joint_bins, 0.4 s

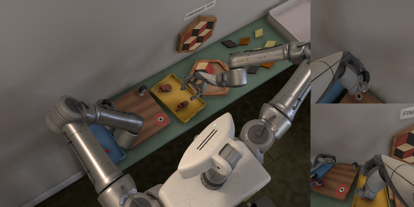R joints 93 95 -124 123 -135 -4 -84, 471 -274 162, -1 68 -74, 100 5 2, 45, tips 14 20 135, 25 81 136, 7 82 136, -11 43 71. L joints 94 26 -119 113 -165 93 21, 632 56 107, 71 -47 -52, -63 -77 -15, 31, tips 15 -27 134, 26 -75 136, 6 -72 135, -11 -46 60. Torso joints 712. Camera -68 336 1446, 38 -31 -87, -54 -84 6

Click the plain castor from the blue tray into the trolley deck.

120 128 135 127 130 128 125 110 128 128 128 128 128 128 128 128 128 128 128 128 128 116 117 121 129 132 164 39 128 128 128 128 128 128 128 128 128 128 128 128 131
